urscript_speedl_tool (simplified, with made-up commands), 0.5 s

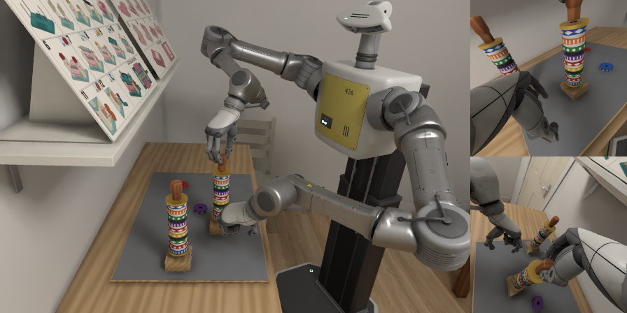R -19 428 879, 1 100 0, -67 1 -74, 22, tips 15 31 135, 26 68 135, 7 69 136, -11 46 60. L 37 604 752, 12 94 32, 97 -4 -24, 38, tips 13 -13 128, 16 -89 130, 7 -47 80, -11 -44 71. Base. Camera 1569, 2 44 90, 100 -5 0

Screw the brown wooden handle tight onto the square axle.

right: speedl(in_tool([0.001, 0.002, 0.000, -0.01, 0.01, 1.35]), a=5)
right: rq_move(238)
right: set_thumb([0.000, 0.000, 0.000])
right: set_index([0.000, 0.000, 0.000])
right: set_middle([0.000, 0.000, 0.000])
right: set_ring([0.000, 0.000, 0.000])
left: speedl(in_tool([-0.002, 0.001, 0.000, 0.00, 0.00, 0.00]), a=5)
left: rq_move(160)
left: set_thumb([0.000, 0.000, 0.000])
left: set_index([0.000, 0.000, 0.000])
left: set_middle([0.000, 0.000, 0.000])
left: set_ring([0.000, 0.000, 0.000])
set_base([0.000, 0.000, 0.000])
